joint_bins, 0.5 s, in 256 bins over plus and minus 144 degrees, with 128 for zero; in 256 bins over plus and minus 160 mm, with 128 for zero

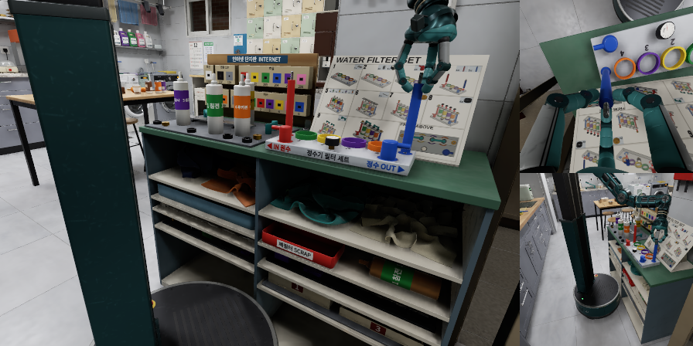R joints 7 37 56 -40 -93 -90, 558 -132 950, 0 1 -100, 16 99 1, 23, tips 0 -21 152, 17 10 152, -16 9 151. Torso joints 824. Base. Camera -57 -603 983, 39 85 -35, 91 -41 2

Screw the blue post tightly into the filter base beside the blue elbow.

132 118 146 150 150 74 31 128 131 129 126 127 128 129 127 129 128 128 128 128
